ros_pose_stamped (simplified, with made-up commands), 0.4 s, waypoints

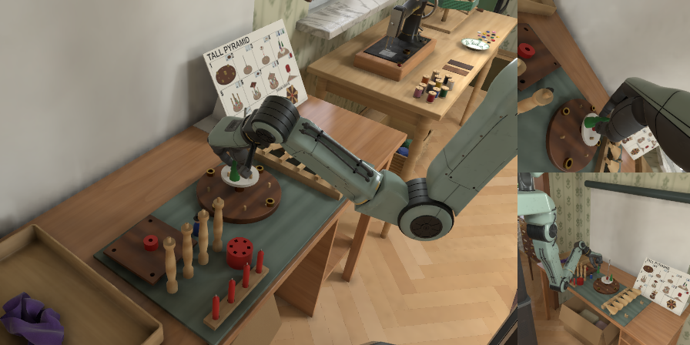R 582 152 178, 10 -40 -91, 99 13 5, 1, tips 20 42 148, 21 71 150, 9 55 75, -13 51 67. Base. Camera 30 777 821, 48 -62 -62, -75 -66 8
pose: {position: {x: 0.5823, y: 0.1520, z: 0.1778}, orientation: {x: 0.648, y: 0.732, z: -0.120, w: 0.173}}
gripper: {position: 0.0014}
thumb: {thumb_x: 0.0199, thumb_y: 0.0421, thumb_z: 0.1482}
index: {index_x: 0.0213, index_y: 0.0707, index_z: 0.1501}
middle: {middle_x: 0.0085, middle_y: 0.0546, middle_z: 0.0753}
ring: {ring_x: -0.0133, ring_y: 0.0509, ring_z: 0.0674}
base: {forward: 0.0000, left: 0.0000, turn_left: 0.000}

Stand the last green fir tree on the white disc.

pose: {position: {x: 0.6352, y: 0.1144, z: 0.1542}, orientation: {x: 0.647, y: 0.732, z: -0.117, w: 0.178}}
gripper: {position: 0.0002}
thumb: {thumb_x: 0.0210, thumb_y: 0.0518, thumb_z: 0.1450}
index: {index_x: 0.0235, index_y: 0.0600, index_z: 0.1464}
middle: {middle_x: 0.0085, middle_y: 0.0546, middle_z: 0.0752}
ring: {ring_x: -0.0133, ring_y: 0.0510, ring_z: 0.0673}
base: {forward: 0.0001, left: 0.0000, turn_left: 0.000}
